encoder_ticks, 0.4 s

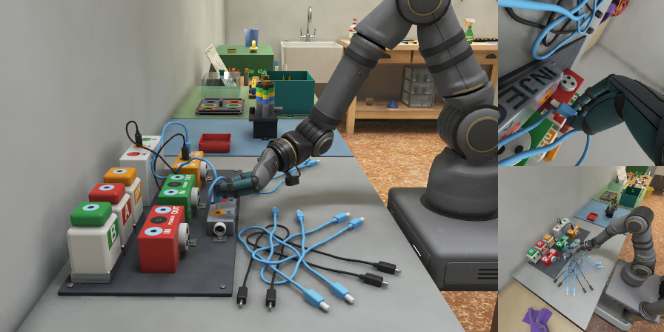R joints 1 21 -7 132 -53 -59 -58, 530 63 90, 96 -2 -29, 1 100 -4, 7, tips 13 26 105, 18 48 106, 3 44 106. Torso joints 518. Base. Camera 476 863 415, 0 -94 -33, -100 0 0
2059,2285,1971,3554,1445,1374,1390,7,13,26,105,18,48,106,3,44,106,518,0,0,2048

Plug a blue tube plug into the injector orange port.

2059,2325,1973,3552,1471,1347,1343,0,14,42,100,17,36,102,3,39,103,518,0,0,2048
